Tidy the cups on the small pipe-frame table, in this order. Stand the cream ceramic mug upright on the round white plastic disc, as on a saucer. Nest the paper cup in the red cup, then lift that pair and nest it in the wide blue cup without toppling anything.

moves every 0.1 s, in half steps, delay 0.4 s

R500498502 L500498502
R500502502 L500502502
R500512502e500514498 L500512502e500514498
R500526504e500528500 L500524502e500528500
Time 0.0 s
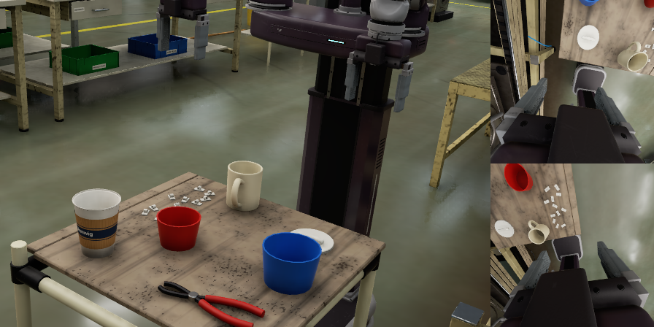C523 R470579591500600500417500556094e495479640 L570586546500600500417500556094e584476588

R500536504e500538500 L500534502e500538500
R500544502e498544496 L500544504e498544496
R500548502e498546496 L500548504e497546494
R500546502e498546496 L500546502e498546496
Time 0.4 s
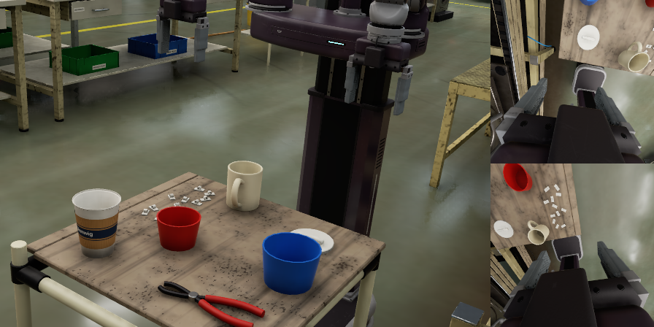C523 R470583591500600500417500556094e495482639 L570589546500600500417500556094e584479588

R500540502e500542500 L500540502e500542498
R502538502e500540500 L500538502e500540500
R502536502e500540500 L500538502e500540500
R500538502e500540500 L502536502e500540500
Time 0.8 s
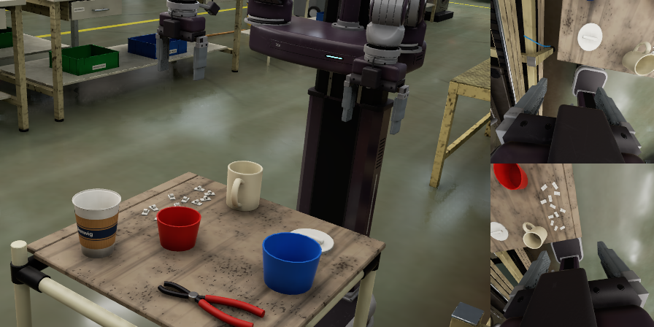C523 R470593591500600500417500556094e495492639 L570600546500600500417500556094e583489587

R500538502e500542500 L502536502e500540500
R500538502e500542500 L500538502e500542500
R500538502e500542500 L500540502e500542500
R500538504e500542500 L500538502e500542500
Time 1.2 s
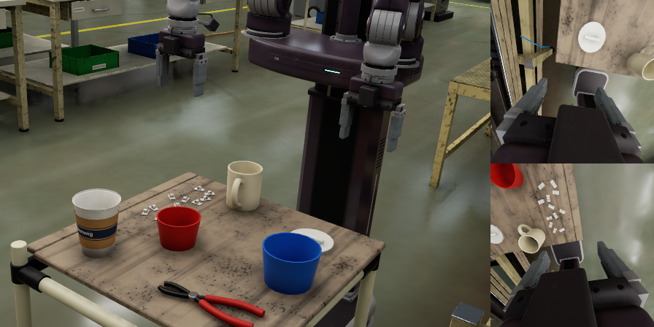C523 R470602591500600500417500556094e495501639 L570609546500600500417500556094e583498587

R500538502e500542500 L500538502e500542500
R500534502e500540502 L500532502e500538504
R500524502e502532504 L500522502e501530506
L500508502e500516504
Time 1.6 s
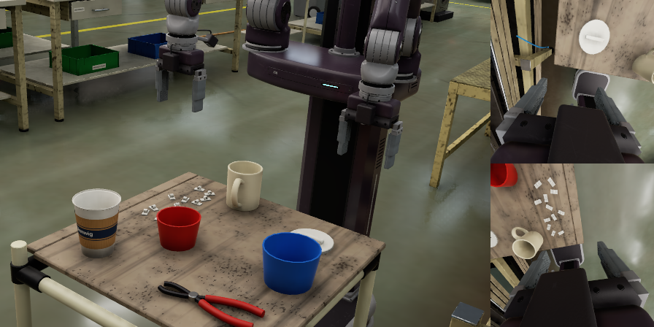C523 R470611591500600500417500556094e495510639 L570618546500600500417500556094e583507587

hold
hold
hold
hold
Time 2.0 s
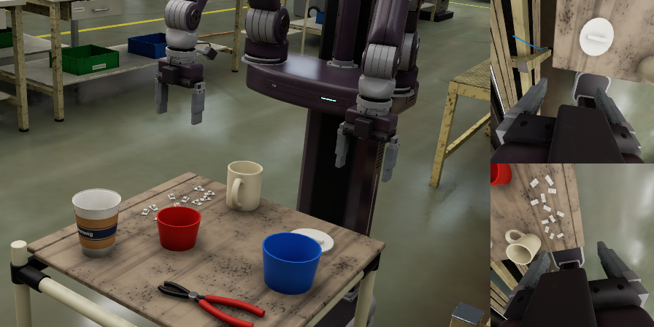C523 R470617591500600500417500556094e495517640 L570623546500600500417500556094e584513588

R494500499498506498496 L481502512500494500500
R485496495495516494490 L458504522500486500500
R477494490493524493500 L433506533500478500500
R470494485491528491493 L416508541500472500500
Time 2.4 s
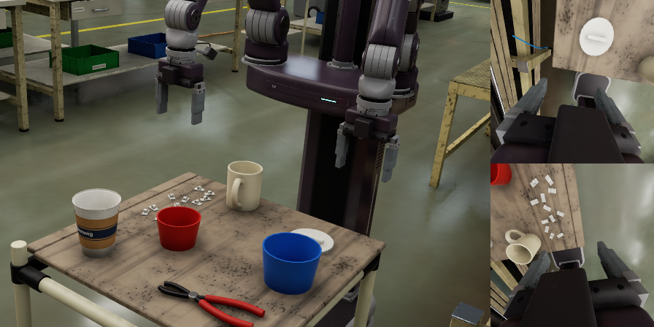C523 R470617591500600500417500556094e495517640 L570623546500600500417500556094e584513588

R466492483491532491500 L408508543500470500500
R466492483489534493492 L408508543498470502500
R468492483487532493500 L406508544498468502500
R468492483489532493493 L406508544500468502500
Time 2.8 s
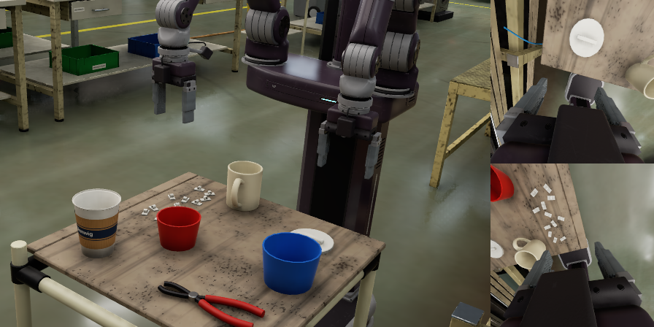C523 R465616589505600495428507569077e491518640 L556625552500600500409500542094e576514591

R466490481487534493500 L404508544500470502500
R466490481487532495494 L406510544500470502500
R468492483487530495500 L412508541500470502500
R470492485488528497500 L417508538500472502500
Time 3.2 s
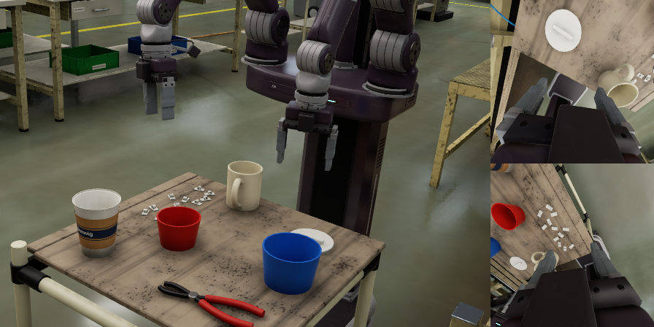C523 R458614584509599486449517584062e486520640 L535627561501600499402501519094e564517595

R477492488492522499500 L437506530500480504500
R487494491494514499500 L460502520500488504500
R496496496496508500500 L481500508500492502500
R502498500498502500497
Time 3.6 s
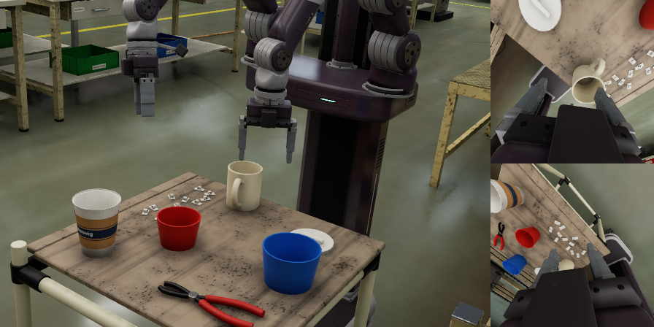C523 R450613580508596475471527592056e483522641 L515629570501600499400501496094e552522599

R504498502500500500500
R502498502 L502498502
hold
hold
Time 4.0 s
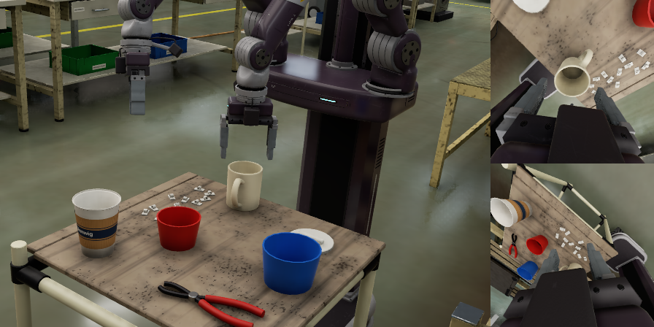C523 R448612579507596471478530593055e482522642 L510630573501600499401501490094e550523600

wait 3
R504496502 L504498500
hold
hold
L502498502
hold
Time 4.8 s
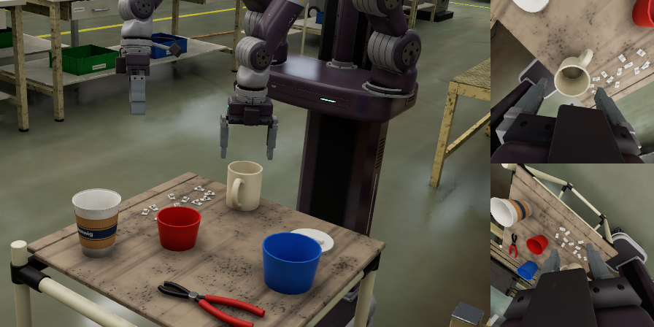C523 R448612579507596472478529593053e482522642 L510630573500600499401500490094e550523600

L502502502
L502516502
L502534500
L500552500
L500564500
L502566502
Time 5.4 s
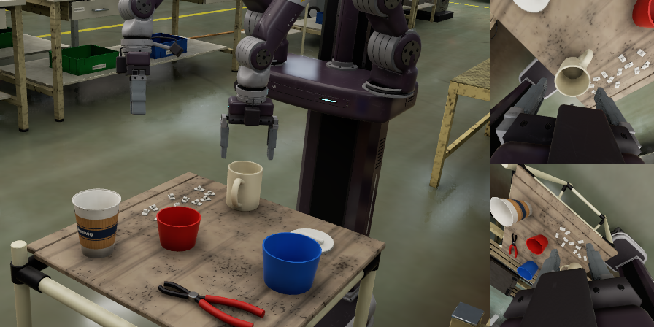C523 R448612579507596472478529593053e482522642 L510631573500600499401500490094e549524600

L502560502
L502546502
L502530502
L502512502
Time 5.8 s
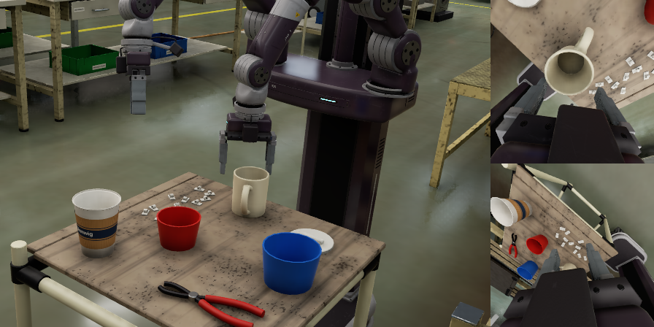C523 R448612579507596472478529593053e482522642 L510643573501600500401501490094e544533597

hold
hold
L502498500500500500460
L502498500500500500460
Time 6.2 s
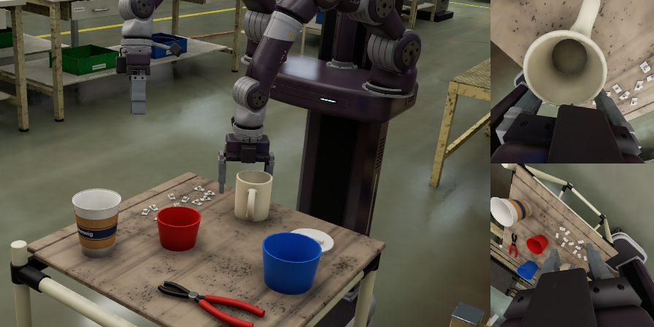C523 R448612579507596472478529593053e482522642 L510653573501600500401500490094e542538595

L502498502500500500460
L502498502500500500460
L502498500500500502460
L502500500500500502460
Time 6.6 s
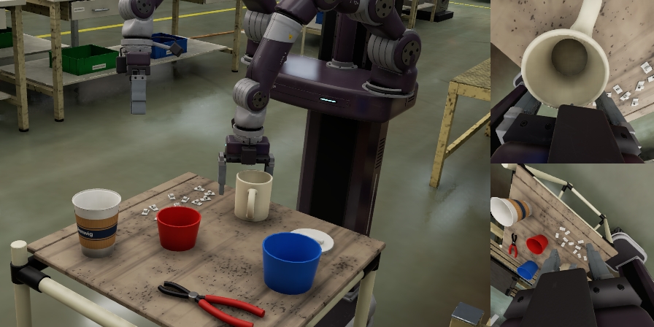C523 R448612579507596472478529593053e482522642 L510653573500600499401500490076e542538595

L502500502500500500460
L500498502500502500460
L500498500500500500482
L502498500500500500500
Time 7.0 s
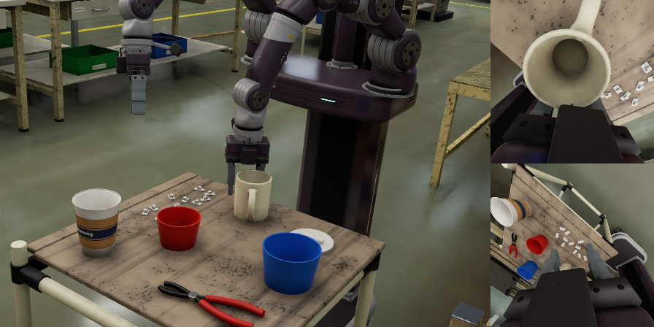C523 R448612579507596472478529593053e482522642 L510652573500600500401500490054e542538595

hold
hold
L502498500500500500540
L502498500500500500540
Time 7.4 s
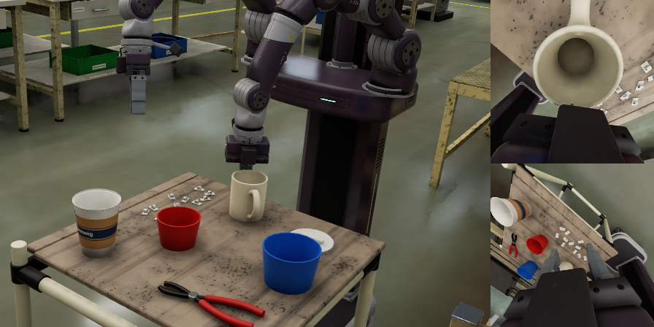C523 R448612579507596472478529593053e482522642 L509653573500600499401500490000e542538595

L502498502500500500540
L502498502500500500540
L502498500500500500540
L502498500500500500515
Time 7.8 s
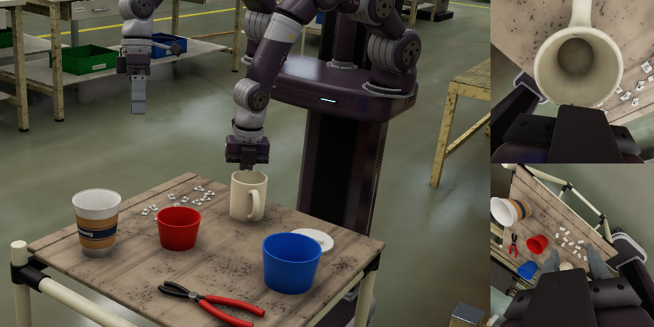C523 R448612579507596472478529593053e482522642 L510652573500600499400500490024e542538595

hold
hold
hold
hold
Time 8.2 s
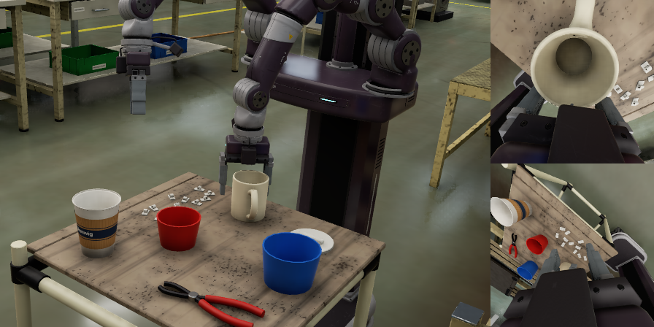C523 R448612579507596472478529593053e482522642 L510652573500600500400500490094e542538595

L504500483500498500500
L509500467500496500500
L512498457500496502500
L513498452500496502500
L512498461
L507498473
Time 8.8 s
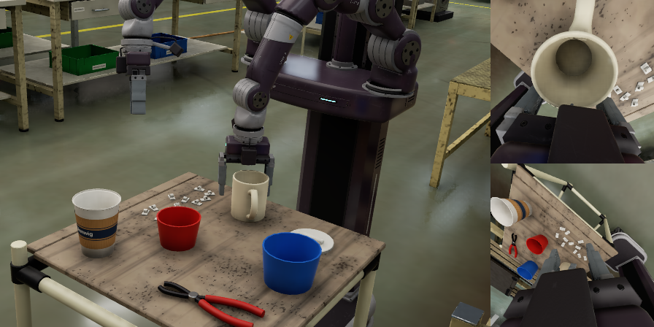C523 R448612579507596471478529593053e482522642 L510653570501600500401501489093e543539593

R502498502 L505498487
hold
L502498500
L502498500500500500460
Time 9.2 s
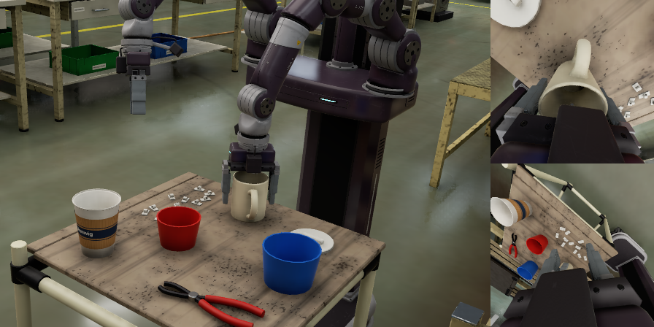C523 R448612579507596472478529593053e482522642 L512653561500600500401500487093e545541588

L502498502500498500460
L502498502500498500460
L502498502500500500490
L502498502500500500490
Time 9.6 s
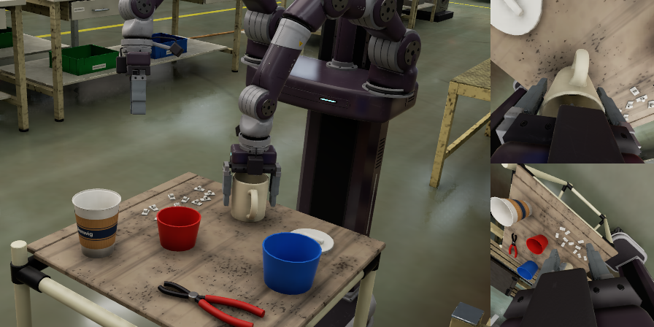C523 R448612579507596472478529593053e482522642 L513653560500600500401500487091e545541588

L500498502500500500490
hold
hold
L502498500
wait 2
L502478500
L504458498
L519442486498492500500
L538440474500484500500
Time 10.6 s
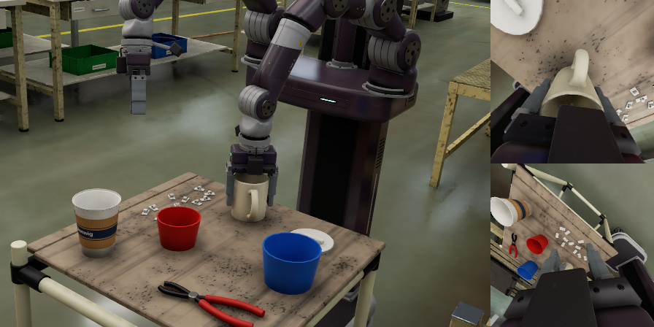C523 R448612579507596472478529593053e482522642 L513653560500600500401500486081e545541588

L556460458500476500500
L571486447500470498500
L577500442500466498500
L579502442500466500500
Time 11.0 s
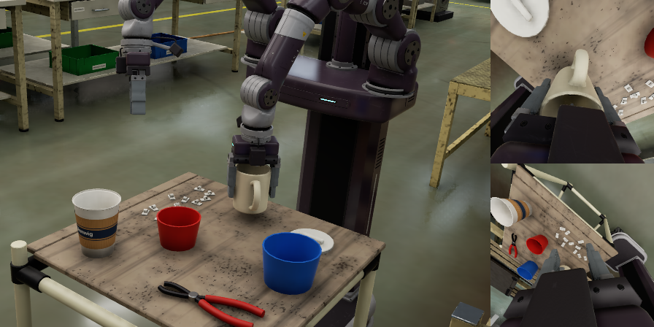C523 R448612579507596472478529593053e482521642 L515643557500600500402500482081e550533588

L575500446498468500500
L567498451498472498500
L551498463500478498500
L532500477500486500500
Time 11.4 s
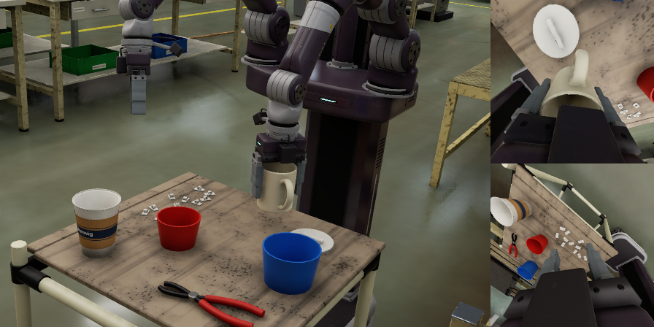C523 R448612579507596472478529593053e482522642 L531641546500600500408500460081e560532581

L517500488
L506496497498498500500
hold
L500496504
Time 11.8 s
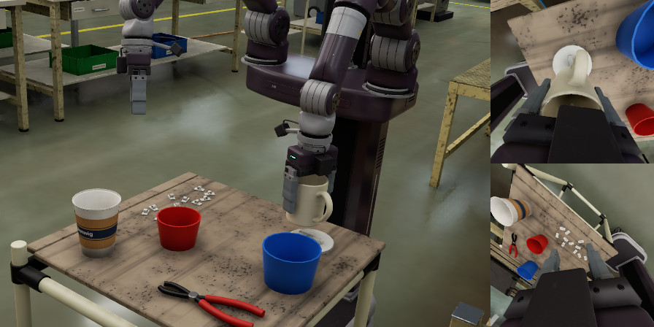C523 R449612579507596472478529593053e482521642 L543641536500600501418500443081e566533576

L500500502
L500514500
L500528500
L500526502
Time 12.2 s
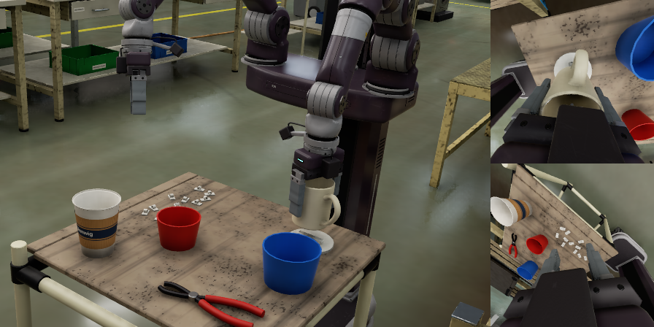C523 R449612579507596472478529593053e482521642 L545641535500600500419500442081e567532576

L500518502
L500508502
hold
hold
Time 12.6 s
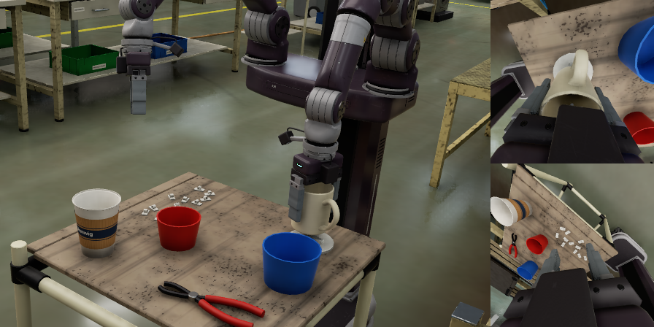C523 R449612579507596472478529593053e482522642 L544646535500600500419500442081e566536574

hold
L502500502500500500513
hold
hold
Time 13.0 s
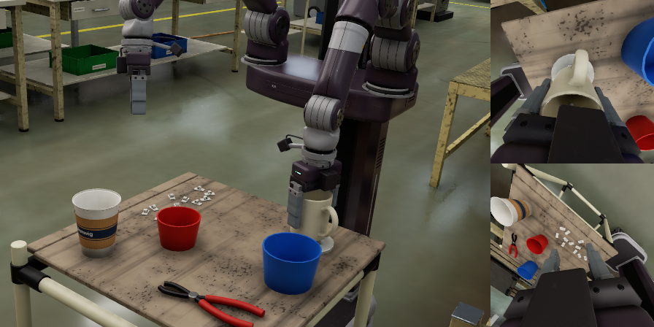C523 R449612579507596472478529593053e482521642 L544648535500600500419500442081e565537574

hold
hold
hold
hold
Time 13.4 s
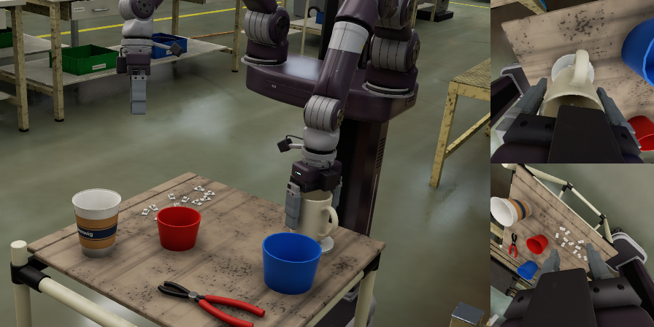C523 R449612579507596472478529593053e482522642 L544648535500600500419500442094e565537574

hold
L498496502
hold
L500498502
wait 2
R503504486496506500500 L502474502
R503510466492514499500 L500448502
R501518448488520499500 L500428500
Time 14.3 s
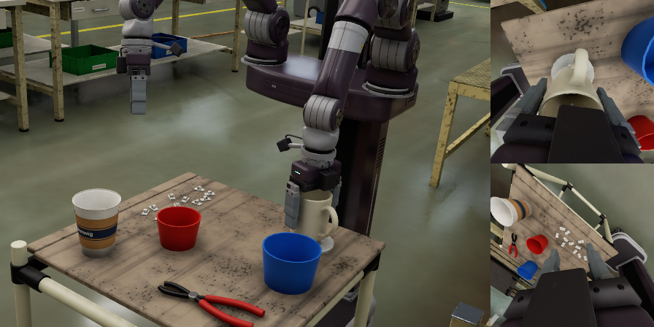C523 R449612579507596472478529593053e482522642 L544648535500600500419500442094e565537574

R499524432484526500500 L500416500
R500526424484530500500 L502410504
R502524421482532500500 L505406508
R500524424480530502500 L512410519
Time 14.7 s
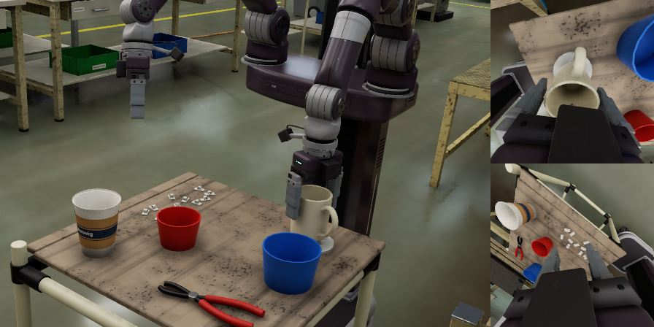C523 R449614572505594466487534593053e482525638 L544638535500600499419499442094e567531577

R498526424480530502500 L517414528
R498524424480530504500 L517434528
R498524424482532504500 L512456523
R499524426482530506500 L507478513
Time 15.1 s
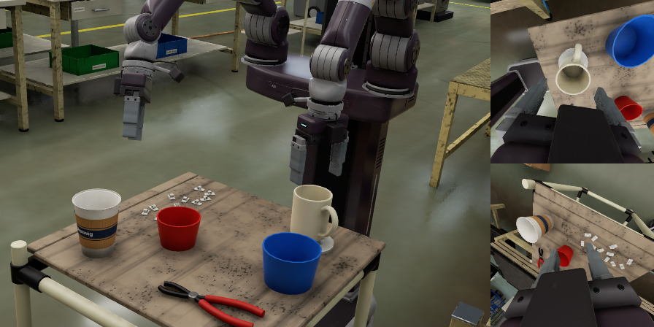C523 R449621554496589455508545589053e483533630 L545619537500600499419499442094e572519585

R499522432482526506500
R499516448486520505500
R499508468492514505500
R501502486
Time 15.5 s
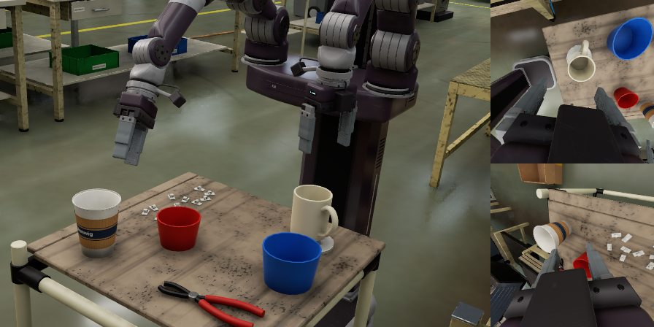C523 R448627538482583447526556578053e486544622 L548608542500600499419499442094e575512592

hold
R500496502498500500500
hold
hold
